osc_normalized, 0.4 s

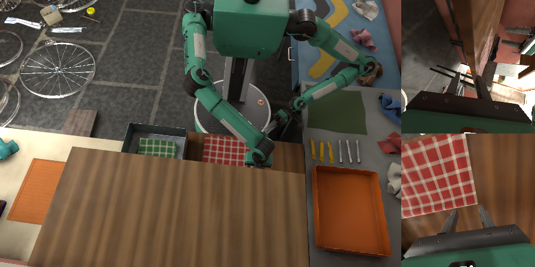R 672 106 67, 0 0 -100, 1 100 0, 50. L 433 169 1, 65 -67 -37, 26 -27 93, 37. Base. Camera 1161 -70 1277, -46 -7 -88, -13 99 -1

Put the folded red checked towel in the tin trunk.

[0.007, 0.007, -0.218, 0.000, 0.000, 0.000, 0.10, 0.000, 0.000, 0.000, 0.000, 0.000, 0.000, 0.33, 0.000, 0.000, 0.000]
